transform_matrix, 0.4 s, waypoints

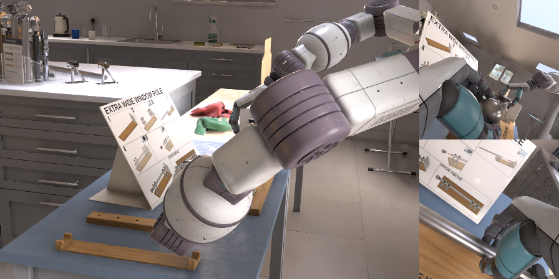R 683 -208 112, 0 0 -100, 98 21 0, 22, tips 21 37 153, 33 79 155, 9 79 154. L 593 234 104, -29 -94 -16, -81 33 -49, 43, tips 21 -26 153, 34 -89 155, 9 -90 154. Base. Camera 93 1379 533, 40 -88 -26, -91 -42 3
right matrix: -0.206 0.979 -0.003 0.683 0.979 0.206 0.002 -0.208 0.003 -0.003 -1.000 0.112; gripper: 0.022; thumb: 0.021 0.037 0.153; index: 0.033 0.079 0.155; middle: 0.009 0.079 0.154
left matrix: -0.516 -0.807 -0.286 0.593 0.009 0.329 -0.944 0.234 0.857 -0.490 -0.163 0.104; gripper: 0.043; thumb: 0.021 -0.026 0.153; index: 0.034 -0.089 0.155; middle: 0.009 -0.090 0.154
base: 0.000 0.000 0.000

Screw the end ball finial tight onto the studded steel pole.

right matrix: -0.192 0.981 -0.002 0.684 0.981 0.192 -0.004 -0.212 -0.003 -0.003 -1.000 0.111; gripper: 0.007; thumb: 0.019 0.061 0.145; index: 0.033 0.070 0.152; middle: 0.008 0.065 0.148
left matrix: -0.909 -0.402 -0.109 0.592 -0.073 0.411 -0.909 0.234 0.410 -0.818 -0.403 0.105; gripper: 0.028; thumb: 0.022 -0.037 0.151; index: 0.033 -0.082 0.154; middle: 0.009 -0.085 0.153
